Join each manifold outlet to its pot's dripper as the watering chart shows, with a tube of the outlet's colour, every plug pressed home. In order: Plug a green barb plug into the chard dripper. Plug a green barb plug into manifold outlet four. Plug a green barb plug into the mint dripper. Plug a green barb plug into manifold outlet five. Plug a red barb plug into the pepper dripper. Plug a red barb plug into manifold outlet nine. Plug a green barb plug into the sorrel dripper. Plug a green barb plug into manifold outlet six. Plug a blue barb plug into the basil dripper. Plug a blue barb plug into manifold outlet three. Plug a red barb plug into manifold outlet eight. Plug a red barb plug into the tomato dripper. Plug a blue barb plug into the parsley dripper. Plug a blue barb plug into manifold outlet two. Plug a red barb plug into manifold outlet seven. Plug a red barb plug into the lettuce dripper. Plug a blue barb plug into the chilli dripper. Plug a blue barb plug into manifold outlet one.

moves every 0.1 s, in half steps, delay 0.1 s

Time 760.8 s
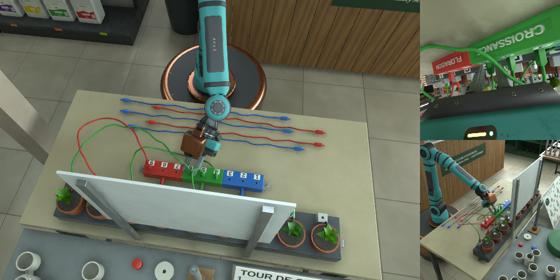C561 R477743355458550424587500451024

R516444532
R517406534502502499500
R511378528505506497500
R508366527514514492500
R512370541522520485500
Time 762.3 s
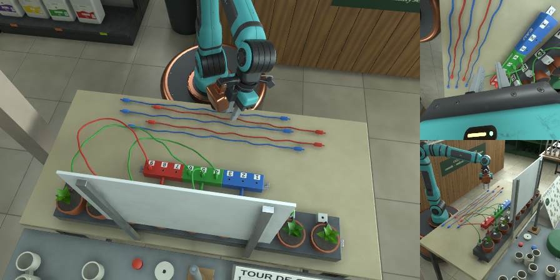C561 R519716392482598491539499408024

R664550513519552434500
R665548513512550437500
R664550509508546440500
R661552505503542446500
R639562481501538452500
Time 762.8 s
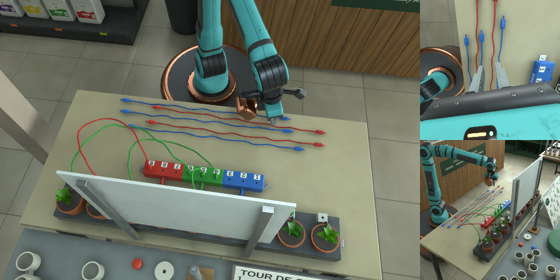C561 R555727394527596500503500400024

R612572454498532458500
R565574435498524470500
R525564431498516482500
R499540450
R492522473497504496500
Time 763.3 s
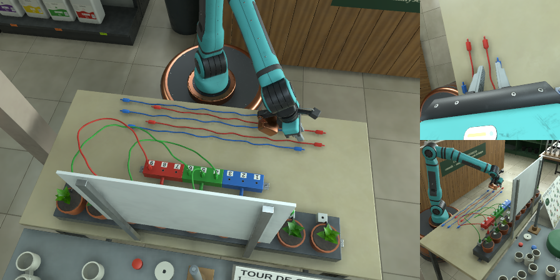C561 R573741384548587493484501401024

R494508491
hold
hold
hold
hold
R500518502
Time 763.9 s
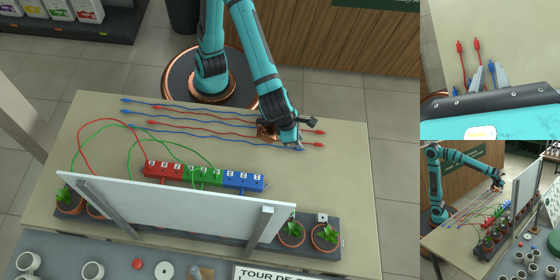C561 R573743381549587492483500401024

R500540502
R502554502
R500550500
R498536502
R498524502
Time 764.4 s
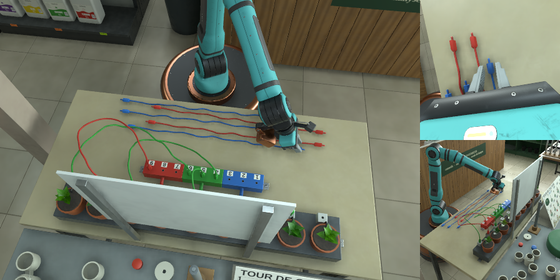C561 R573752381549587492483500401024

hold
R498500502500500500475
hold
R498498500
hold
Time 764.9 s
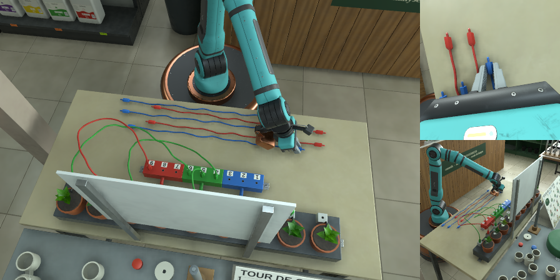C561 R573754381549587492483500401015

hold
hold
R499464508500498502500
R503430518501494506500
R509394543501482520500
R515382558503472534500
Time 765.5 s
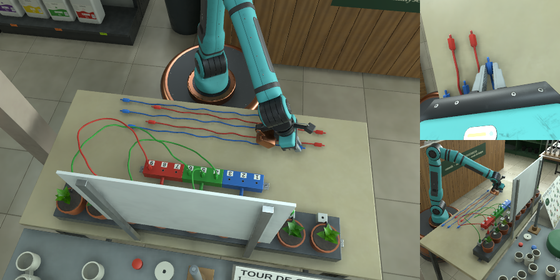C561 R573747383547588493485500401014

R527374533502462546500
R535374487500456552500
R542384437496452556500
R546394410491450560500
R545402397487448561500
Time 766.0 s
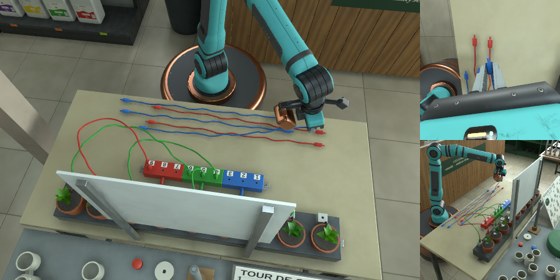C561 R580721382514599501516499401014

R538410389482446562500
R527426383474446561500
R516440378469444559500
R502458375463444555500
R491472372457444554500
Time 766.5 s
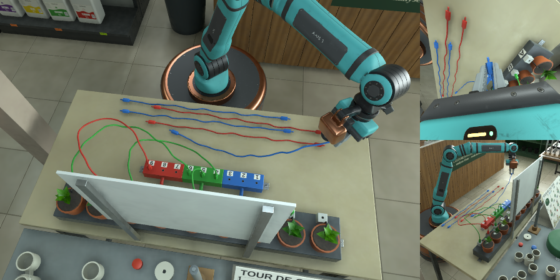C561 R587704357472594482554500416014

R479486370453446550500
R472498368450446547500
R467520365448446542500
R468548369448448535500
R474586395456456525500
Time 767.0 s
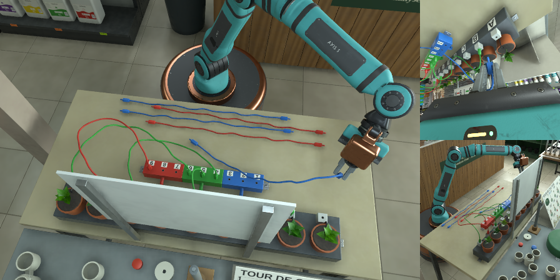C561 R582704328458567439582500443014

R481614429468468518500
R488616461482482510500
R495598480
R496564491
R497532497
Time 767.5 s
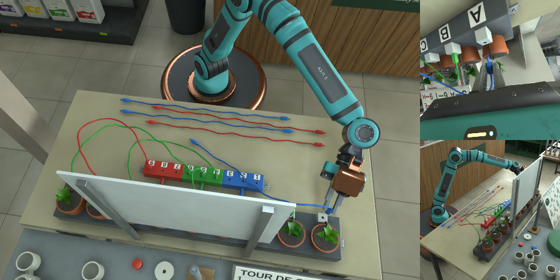C561 R579726314464550421591500459014

hold
hold
hold
hold
hold
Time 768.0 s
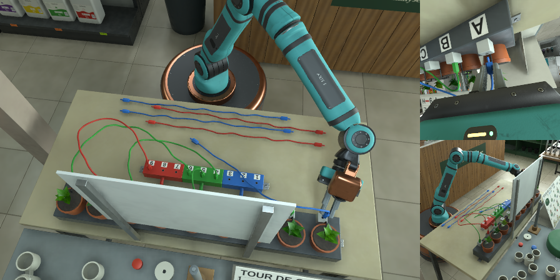C561 R578729314464550421591500459014

hold
hold
hold
hold
hold
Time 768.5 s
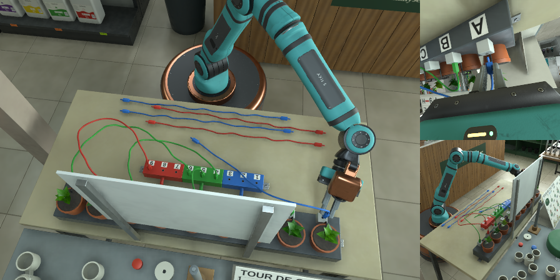C561 R579729314464550421591500459014

hold
R497500503
R497504503
R499508503
R499510503
R499510503
R499510503
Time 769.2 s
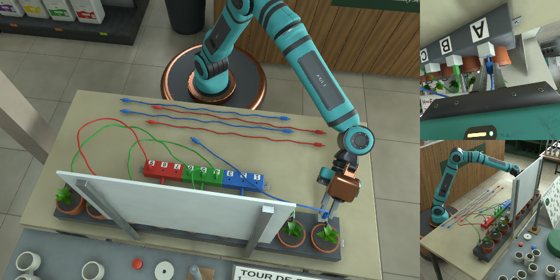C561 R578731314464550421591501459014

R499510503
R499514503
R498516501
R498518501
R498520501
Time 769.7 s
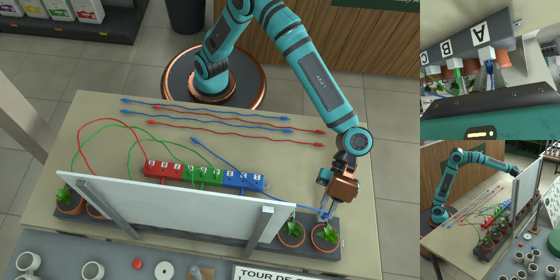C561 R578732314464549421591500459014

R498524501
R498524501504500498500
R498518501
R498516501
R498512501
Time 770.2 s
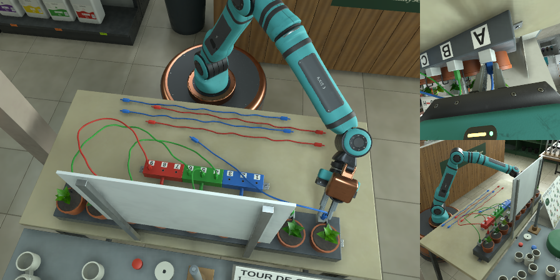C561 R578733314464548420591500459014

R498506501
R498502501
R498500501
hold
hold
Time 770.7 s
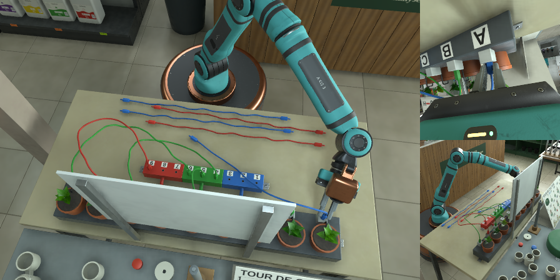C561 R578733314464550421591500459014

R499496503500500500500
hold
hold
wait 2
R499496503500500500510
hold
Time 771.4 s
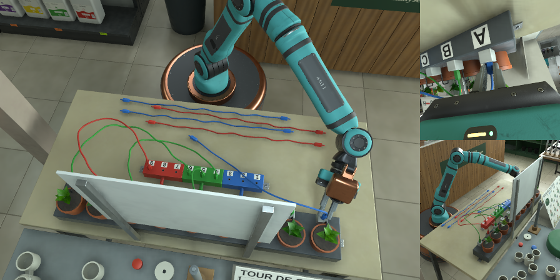C561 R579733314464550421591501459025

hold
hold
R502482510
R510458526501498497500
R513420538
R509380535505494496500
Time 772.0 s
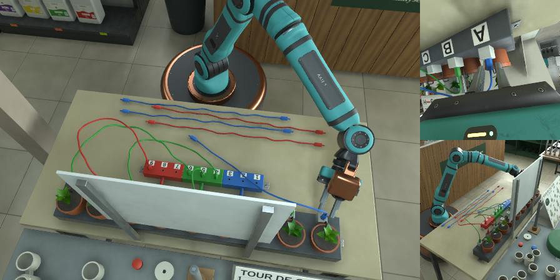C561 R580728317465550421592500460024

R508358534509490496500
R509350542517484493500
R518372570521480493500
R529404609527474492500
R536446640531470491500
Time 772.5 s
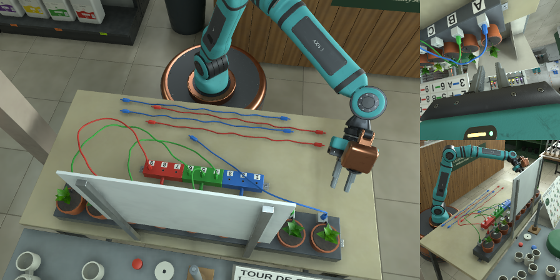C561 R584700330477561424596501471024

R540476657535468491500
R517498659537466493500
R484514654542464494500
R435524635544462496500
R398532610546460498500
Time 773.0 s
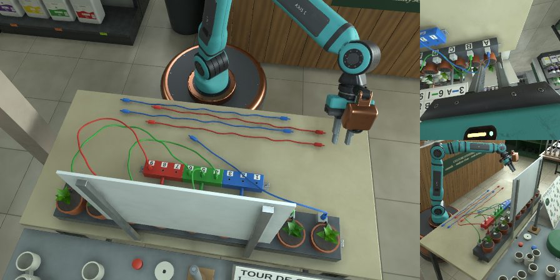C561 R584699363498581441600501497024

R371538584546460503500
R358542572546458505500
R353542569547458508500
R353544570547458511500
R352544571548458515500
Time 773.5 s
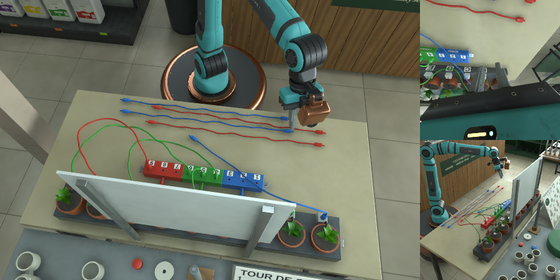C561 R555708379508596473596500529024

R351546572547458518500
R349546574545458521500
R347546576541458525500
R349546576540460528500
R348546578536462529500
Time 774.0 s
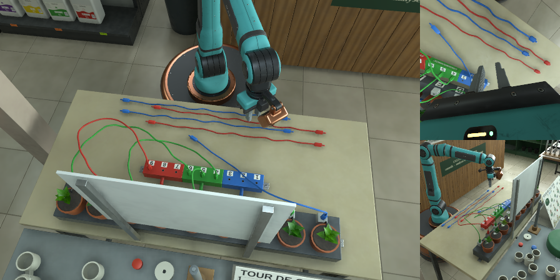C561 R524718395497600505582500558024

R350546577535464530500
R349544579530464529500
R350544572527466530500
R346546561523470528500
R359544516520474528500
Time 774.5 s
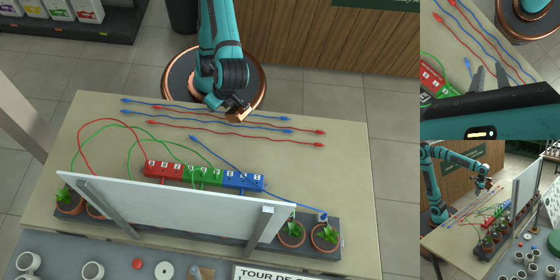C561 R491728411473594522563500577024

R385538457517476524500
R421530412513480520500
R453522401508486514500
R475512425504494509500
R487504456
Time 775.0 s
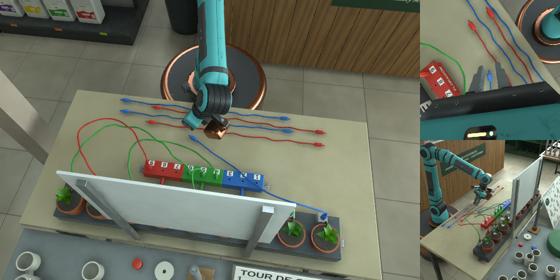C561 R475735397459587526553499585024

R493502481
hold
hold
hold
hold
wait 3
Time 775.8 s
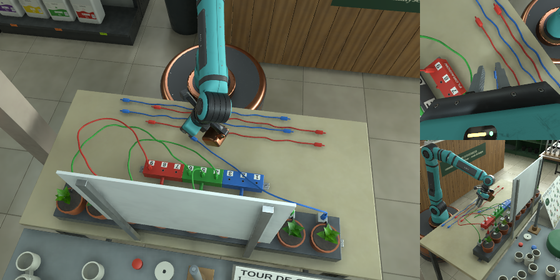C561 R474735394458587526553500585024

R501498502
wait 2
R511518498500506500500
R523540495500512500500
R532566494500516500500
R532576494500514500500
R522570497500510500500
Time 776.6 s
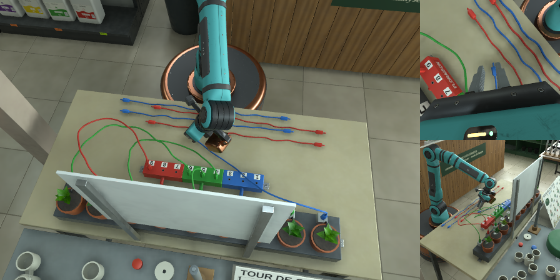C561 R478745393460587530559500581024

R512560499
R502540503
R500524503
hold
R500502500499500498475
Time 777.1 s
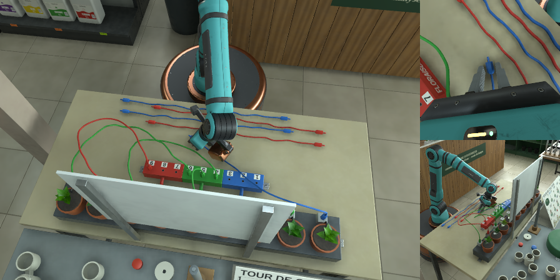C561 R480754393460586531561500579024

hold
hold
R500500503
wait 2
R506466508498502497500
R521432517494504492500
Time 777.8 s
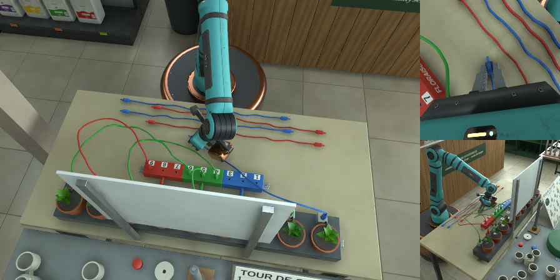C561 R480753393461587530561500579014

R551400537481510479500
R582392553470516465500
R601388542457522453500
R602386516448526445500
R588388469441528440500
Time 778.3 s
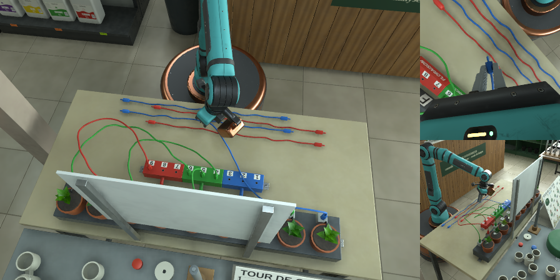C561 R497731400487599511570501571014

R569396433437528441500
R549416401434528444500
R536436384430530446500
R526460373427530450500
R518478368425530454500
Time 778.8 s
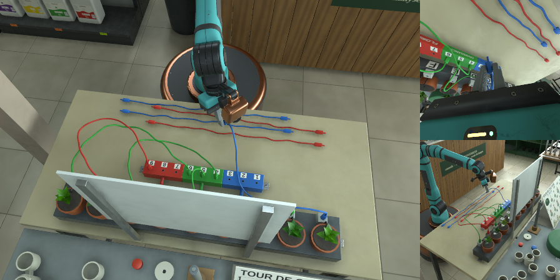C561 R508714380525589462584500554014

R513502370430528462500
R508520377436524467500
R504540400447520476500
R500554424460516482500
R499574451472514489500
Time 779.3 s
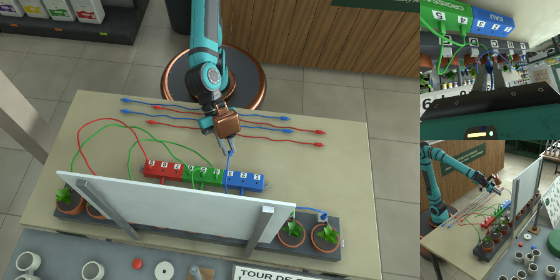C561 R511718355533557425592499540014

R499588467483510495500
R500592478490506498500
R500582485
R501556492
R501530498
